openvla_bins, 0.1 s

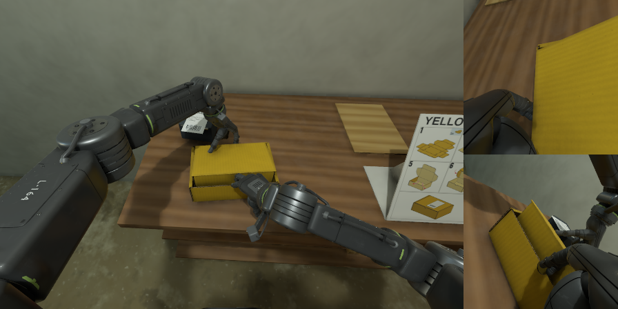R 38 115 576, -4 49 87, -55 -74 39, 81, tips 13 -10 103, 20 89 104, 6 88 106, -8 34 55, -18 33 50. L -24 -19 698, -21 87 45, -74 16 -65, 81, tips 11 13 102, 19 -91 104, 5 -90 105, -8 -34 56, -18 -33 50. Base. Head 0 50. Camera 1420, 0 -64 -77

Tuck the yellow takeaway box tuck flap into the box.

128 128 128 128 128 128 255 128 128 128 128 128 128 128 128 128 128 128 128 128 128 128 128 128 128 128 128 128 239 128 127 128 129 128 129 128 128 128 128 128 128 128 128 128 128 128 128 128 128
